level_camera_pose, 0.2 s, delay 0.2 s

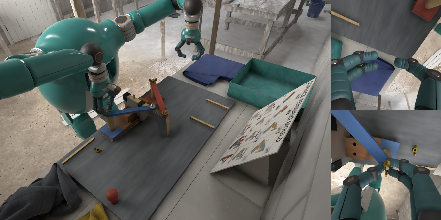R -235 536 595, 0 100 1, -40 1 -92, 7, tips 0 -11 143, 12 14 145, -12 12 144. L 104 482 889, -1 100 -1, -96 -1 28, 28, tips 0 24 129, 12 -22 131, -12 -22 131. Base. Camera 686, -1 67 74, 100 2 0
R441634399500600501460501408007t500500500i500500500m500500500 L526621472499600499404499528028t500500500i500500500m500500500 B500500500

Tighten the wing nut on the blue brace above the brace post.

R442634399500600500438500421000t500525485i500478490m500481492 L526621472499600499404499528029
